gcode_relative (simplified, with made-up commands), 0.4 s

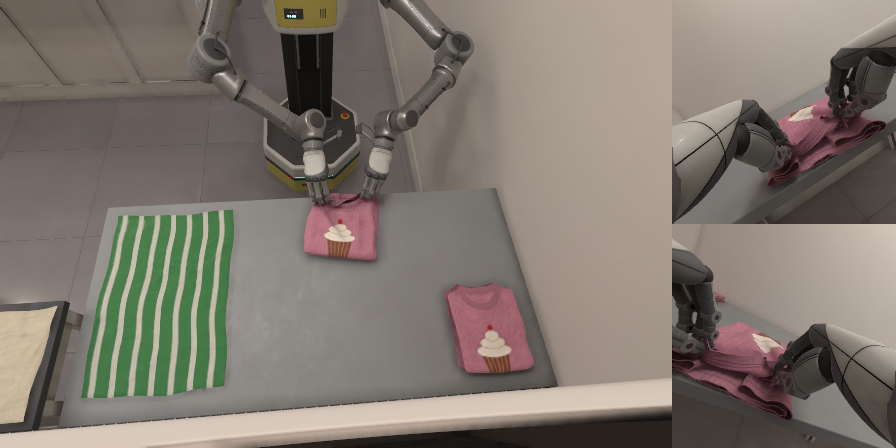R 793 27 839, 49 14 -86, 87 -12 47, 0, tips 19 51 130, 26 65 135, 7 66 135, -11 59 131. L 785 156 839, 43 -27 -86, -87 12 -47, 0, tips 19 -51 132, 22 -64 136, 6 -57 134, -11 -54 132. Base. Camera 1388 -8 1844, -44 6 -89, 7 100 3

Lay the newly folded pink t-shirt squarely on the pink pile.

T1 G91 G1 X-6.9 Y1.1 Z-1.8 A0.8 B3.1 C0.0 S6.5
T1 M100 (thumb) -5.0 -37.0 16.0
T1 M100 (index) 2.3 21.4 8.4
T1 M100 (middle) 0.2 12.1 4.7
T1 M100 (ring) 0.0 9.5 0.0
T2 G91 G1 X-4.4 Y0.2 Z-1.1 A0.7 B3.3 C0.0 S0.0
T2 M100 (thumb) -5.0 37.0 16.2
T2 M100 (index) 3.1 -22.1 9.2
T2 M100 (middle) 1.0 -12.3 4.0
T2 M100 (ring) 0.0 -8.4 0.0
